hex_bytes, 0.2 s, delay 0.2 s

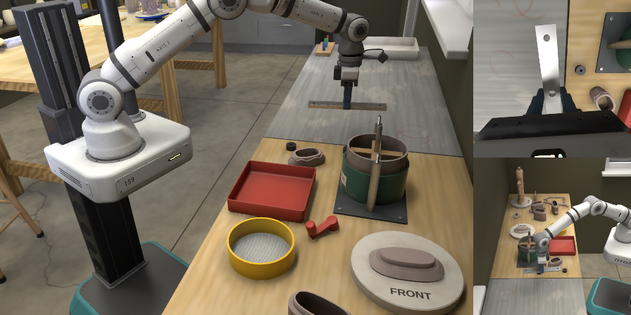R 310 471 1090, 0 100 0, -24 0 -97, 32. Base. Camera 594, -3 51 86, 100 6 0

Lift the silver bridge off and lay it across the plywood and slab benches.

7FE7FF9A57F07F4815CD4800800800
